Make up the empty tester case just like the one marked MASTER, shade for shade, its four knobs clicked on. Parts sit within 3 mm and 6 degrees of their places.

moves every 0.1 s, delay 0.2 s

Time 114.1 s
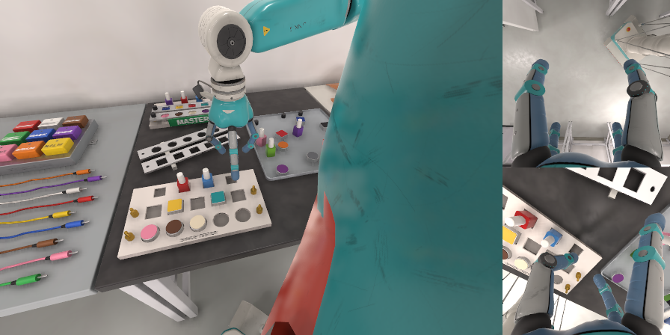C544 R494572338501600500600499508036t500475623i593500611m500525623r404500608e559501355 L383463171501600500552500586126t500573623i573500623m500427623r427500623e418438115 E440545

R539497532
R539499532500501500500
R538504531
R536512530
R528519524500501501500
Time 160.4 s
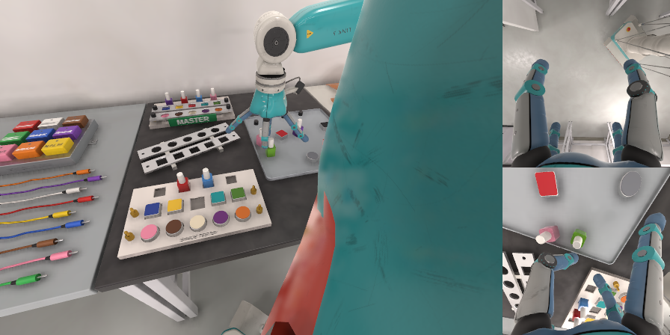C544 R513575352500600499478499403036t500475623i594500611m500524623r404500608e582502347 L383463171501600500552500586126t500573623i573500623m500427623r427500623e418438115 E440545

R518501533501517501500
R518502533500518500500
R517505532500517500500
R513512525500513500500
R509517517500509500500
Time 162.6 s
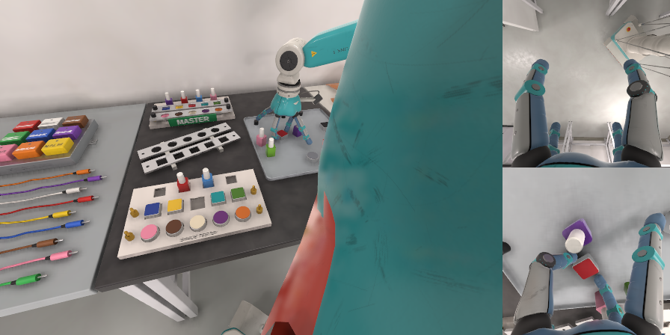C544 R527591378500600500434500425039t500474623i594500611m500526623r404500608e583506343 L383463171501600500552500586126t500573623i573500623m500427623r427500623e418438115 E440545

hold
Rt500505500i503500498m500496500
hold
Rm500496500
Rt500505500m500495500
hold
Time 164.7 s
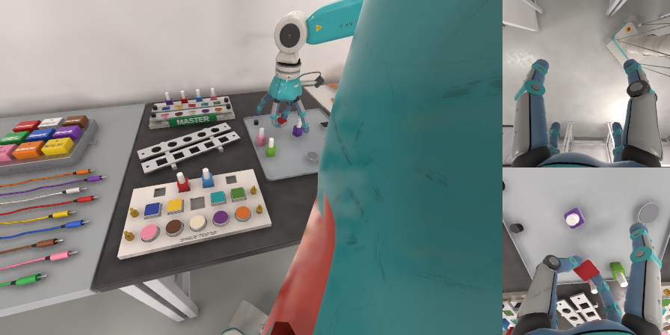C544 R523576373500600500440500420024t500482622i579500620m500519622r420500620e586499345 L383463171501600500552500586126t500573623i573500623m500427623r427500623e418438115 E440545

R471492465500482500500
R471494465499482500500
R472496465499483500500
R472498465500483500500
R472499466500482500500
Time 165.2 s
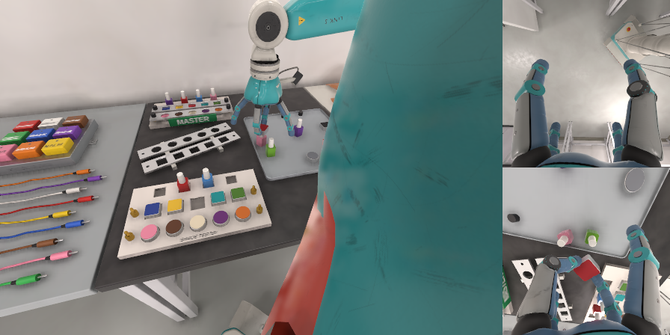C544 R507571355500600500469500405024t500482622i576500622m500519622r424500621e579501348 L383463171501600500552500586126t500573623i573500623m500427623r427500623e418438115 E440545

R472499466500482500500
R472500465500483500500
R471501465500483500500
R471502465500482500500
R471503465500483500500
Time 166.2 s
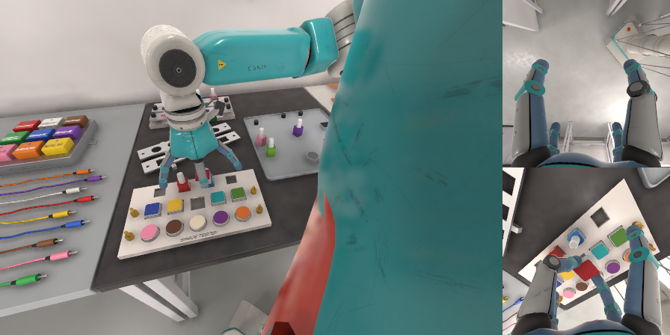C544 R475576317500600500534500406024t500482622i576500622m500519622r424500621e544520345 L383463171501600500552500586126t500573623i573500623m500427623r427500623e418438115 E440545

R498514496
R499507500
R500502500
hold
hold
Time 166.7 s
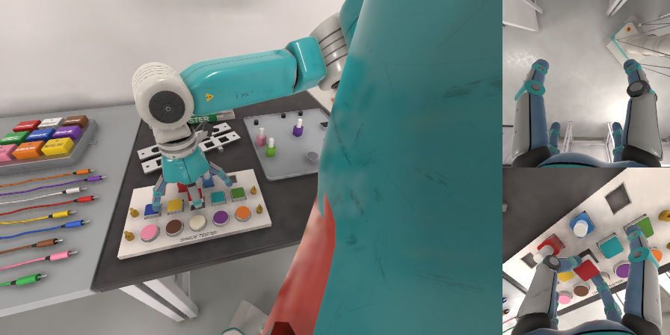C544 R471584314500600500540500409024t500482622i576500622m500519622r424500621e538524341 L383463171501600500552500586126t500573623i573500623m500427623r427500623e418438115 E440545

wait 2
Ri510500494r489500494
Ri511500494
Ri511500493r489500493
Ri511500493r489500493
Ri509500493r489500492
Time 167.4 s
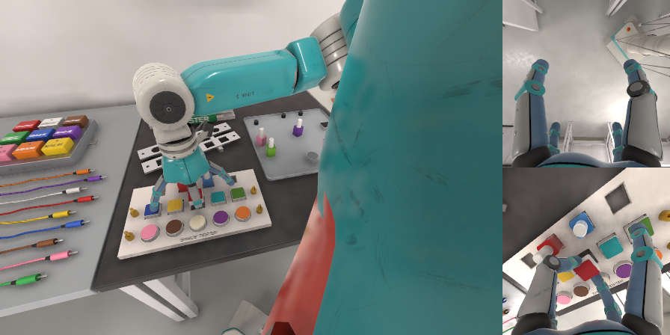C544 R472584314500600500540500409024t500482622i582500618m500519622r417500618e539524341 L383463171501600500552500586126t500573623i573500623m500427623r427500623e418438115 E440545

Ri508500493r491500493
Rr494500494
hold
hold
R500502500499503499500
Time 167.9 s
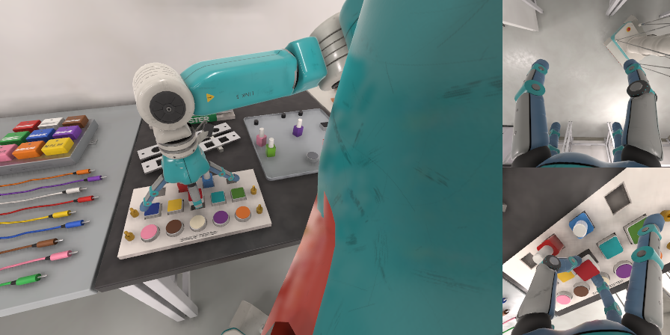C544 R472584314500600500540500409024t500482622i593500611m500519622r404500608e539524341 L383463171501600500552500586126t500573623i573500623m500427623r427500623e418438115 E440545

R500505500499506498500
R500508500
R500510501
R501508500
R501504499
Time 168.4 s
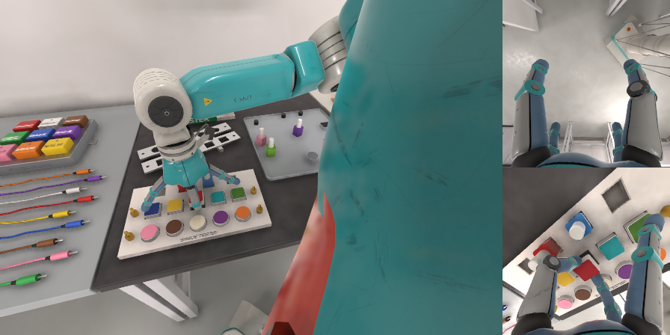C544 R471587314502600499535499406024t500482622i593500611m500519622r405500608e538525340 L383463171501600500552500586126t500573623i573500623m500427623r427500623e418438115 E440545

hold
hold
Rt500514492i503500497m500479489r498500498
Rt500505498i501500499m500492497r499500499
Rt500499500i501500500m500501500r499500500
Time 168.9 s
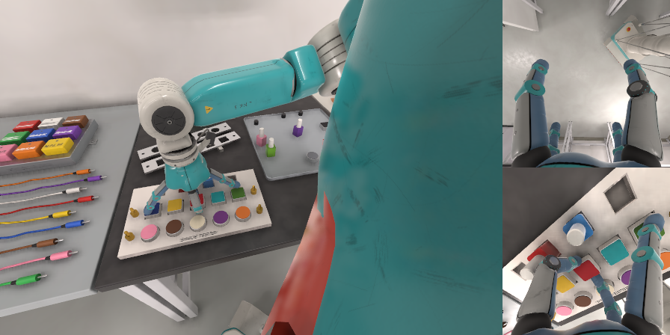C544 R471589314501600499536499407024t500482622i593500611m500519622r405500608e538526339 L383463171501600500552500586126t500573623i573500623m500427623r427500623e418438115 E440545

Rt500498500m500502500r499500500
Rt500497500i501500499m500503500r501500500
Rr501500500
Rt500498500
hold
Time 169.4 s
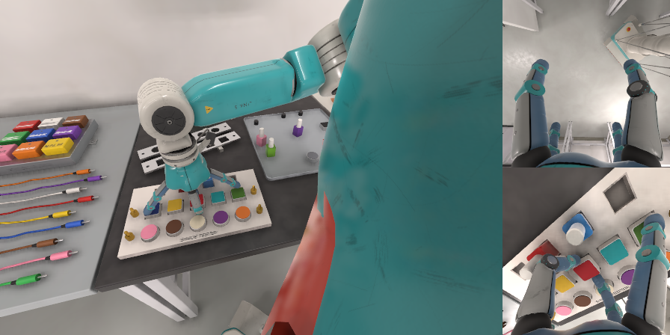C544 R472589314501600499536499407030t500479622i593500612m500522623r405500609e538526339 L383463171501600500552500586126t500573623i573500623m500427623r427500623e418438115 E440545

Rt500498500r499500500
hold
Rm500502500
R500499500t500499501r501500500
R500498500r500500499
R500496500r500500499
R500492500m500499500
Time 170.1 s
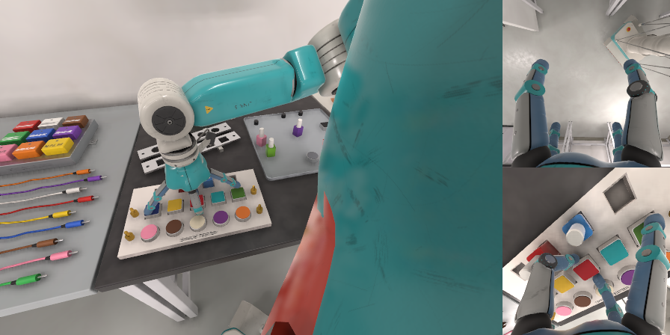C544 R472589314502600499536499407033t500478622i593500612m500524622r405500609e538526339 L383463171501600500552500586126t500573623i573500623m500427623r427500623e418438115 E440545

R500487500i502500499m500499500r499500499
R501484500t500499500i503500498m500500501r498500499
R501484500
R500487500
R500492500i501500499
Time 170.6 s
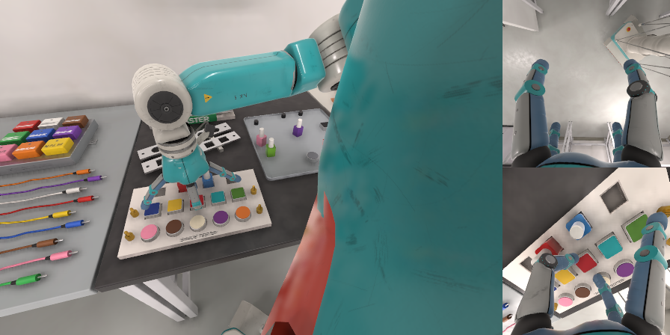C544 R472584314502600499536499407034t500476623i595500610m500524623r404500608e538524340 L383463171501600500552500586126t500573623i573500623m500427623r427500623e418438115 E440545

Ri501500499
R500498499
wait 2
R501499500
R501498500t500496500m500504500
R501493501t500494500m500506500
R499488504
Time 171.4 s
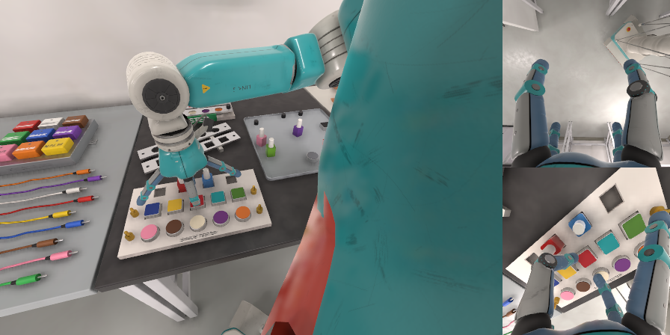C544 R471581314502600499535499407035t500476623i596500609m500524623r404500608e538523341 L383463171501600500552500586126t500573623i573500623m500427623r427500623e418438115 E440545

R497488515500498500500
R494490527500497500500
R491494539500496501500
R489497546500495501500
R489499549501495501500
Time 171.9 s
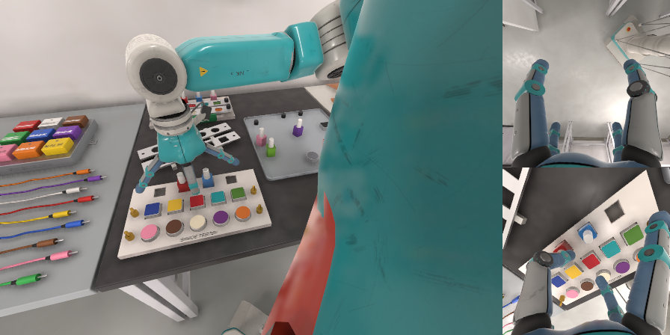C544 R470577321502600499538499407047t500470623i596500609m500530623r404500608e538520345 L383463171501600500552500586126t500573623i573500623m500427623r427500623e418438115 E440545

R489501549501495501500
R489503549500494500500
R489505548500494500500
R491508538500496501500
R494511527500497501500
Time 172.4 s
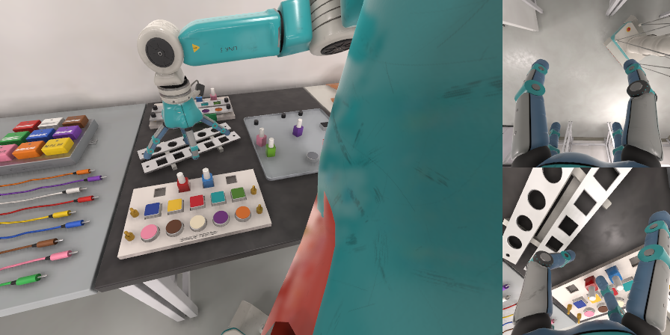C544 R465578347501600500547499412047t500470623i596500609m500530623r404500608e536512350 L383463171501600500552500586126t500573623i573500623m500427623r427500623e418438115 E440545

R497511515
R499508505
R500504500
hold
hold
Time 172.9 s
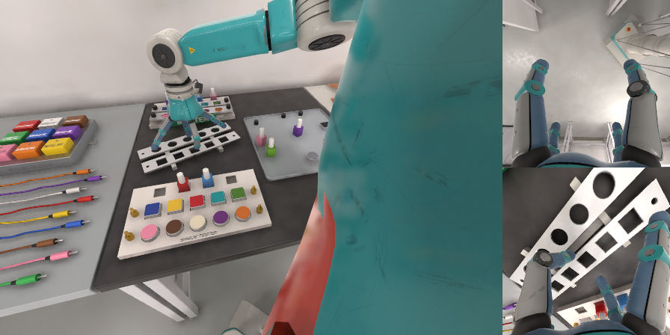C544 R462583360500600499551499414047t500470623i596500609m500530623r404500608e531511350 L383463171501600500552500586126t500573623i573500623m500427623r427500623e418438115 E440545

hold
hold
R501502498501500500500
R501505497501500499500
R501508497
R500509499
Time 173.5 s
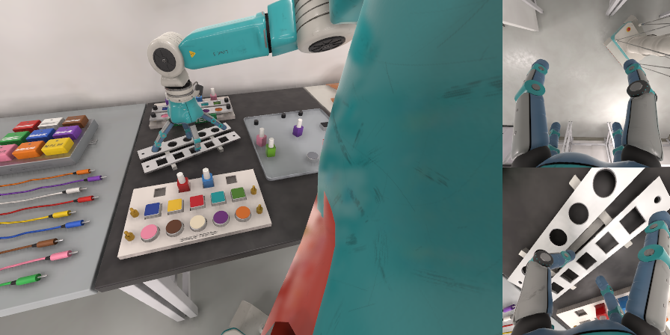C544 R462585359500600500551500414047t500470623i596500609m500530623r404500608e531512350 L383463171501600500552500586126t500573623i573500623m500427623r427500623e418438115 E440545

R500511500
R500510500
R501506499
R501503500
hold
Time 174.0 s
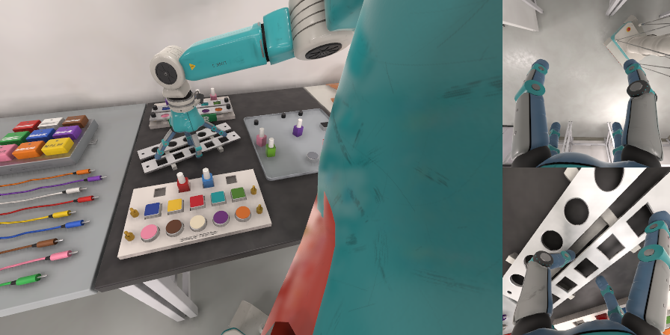C544 R462590359501600500551500414047t500470623i596500609m500530623r404500608e529514348 L383463171501600500552500586126t500573623i573500623m500427623r427500623e418438115 E440545

hold
hold
Rt500505500m500494500
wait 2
Rt500501500m500498499
Rt500505498i499500501m500491497r501500501
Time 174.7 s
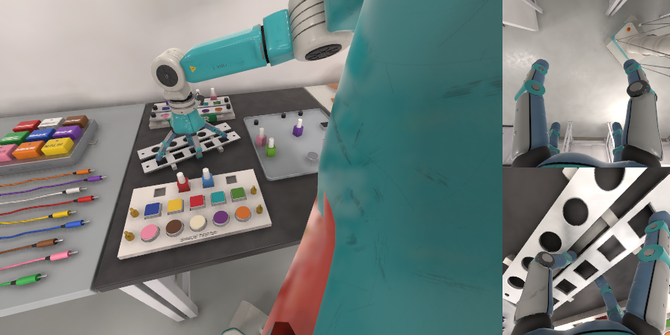C544 R462591359501600500551500414041t500473623i596500609m500527624r404500608e529514347 L383463171501600500552500586126t500573623i573500623m500427623r427500623e418438115 E440545

Rt500510496i495500504m500484493r503500503
Rt500514494m500479491r505500504
Ri495500504r505500504
R500496499i495500504r505500504
R500493499i495500504r505500504
R500488499i494500504r506500504
R501482499i494500504r506500504
